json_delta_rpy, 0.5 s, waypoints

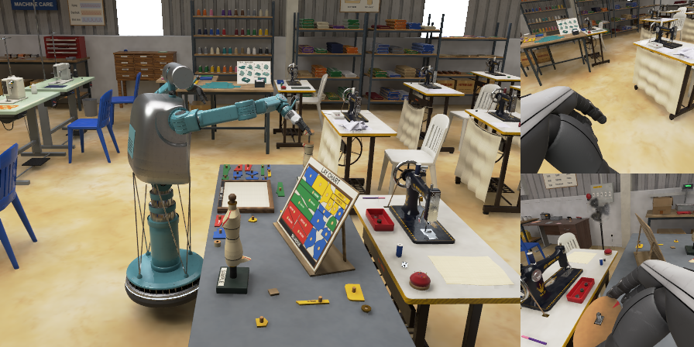R 685 -378 292, 65 -31 -70, -40 -92 3, 55, tips 15 -1 125, 15 93 127, 6 45 63. L 391 430 324, 50 -24 -83, -43 -90 0, 59, tips 16 4 124, 15 -98 125, 7 -44 74. Base. Camera -441 -2357 854, 38 87 -33, 92 -40 1

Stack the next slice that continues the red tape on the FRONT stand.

{"right": {"position": {"x": -0.7, "y": -0.3, "z": -43.8}, "grip": 0.42, "thumb": {"thumb_x": 0.0, "thumb_y": 11.2, "thumb_z": 1.0}, "index": {"index_x": 0.0, "index_y": -5.2, "index_z": 0.6}, "middle": {"middle_x": 0.0, "middle_y": 0.0, "middle_z": -0.1}}, "left": {"position": {"x": 0.1, "y": -0.1, "z": -0.1}, "index": {"index_x": 0.1, "index_y": -0.2, "index_z": 0.0}, "middle": {"middle_x": 0.0, "middle_y": 0.0, "middle_z": 0.1}}, "base": {"forward": -0.1, "left": -0.2, "turn_left": 0.0}}
